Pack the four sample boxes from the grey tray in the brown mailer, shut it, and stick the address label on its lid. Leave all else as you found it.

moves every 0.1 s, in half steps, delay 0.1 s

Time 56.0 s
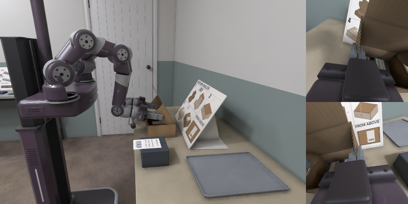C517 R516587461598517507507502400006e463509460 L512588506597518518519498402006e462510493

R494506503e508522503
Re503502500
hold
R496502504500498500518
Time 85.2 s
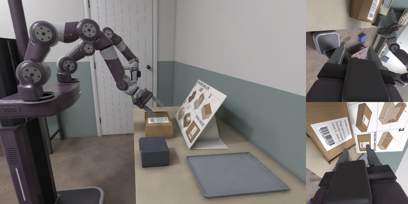C517 R511578461576564504564424504065e434481445 L473562542509567426508426434070e425478556

R445462422499500501500
R447462421
R451466428
R469480455
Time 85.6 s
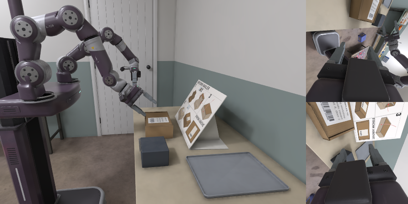C517 R500570445576565505564424504070e423472434 L473562542509567426508426434070e426478556

R489494483
hold
R499498499
hold
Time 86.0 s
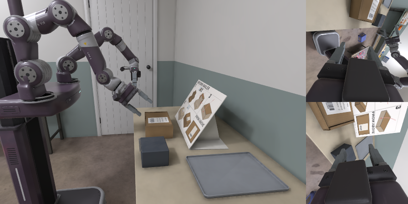C517 R496568439576565504565424504070e419469430 L473562542509567426509426433070e426478556

hold
hold
hold
hold
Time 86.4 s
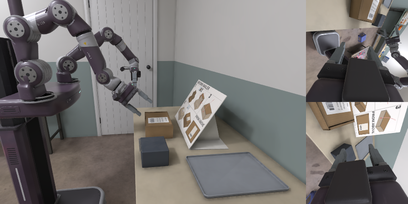C517 R496567439576565504565424504070e419469430 L473561542509567426508426433070e425478556

hold
hold
hold
hold
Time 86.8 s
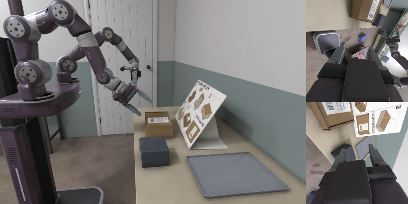C517 R496567439576565504565424504070e419469430 L473562542509567426508426433070e426478556

hold
hold
hold
hold
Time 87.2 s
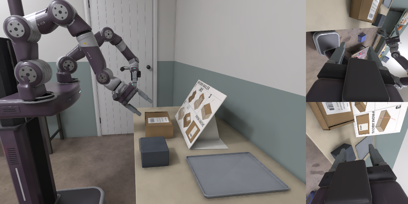C517 R496567439576565504565424504070e419469430 L473562542509567426508426433070e425478556

done
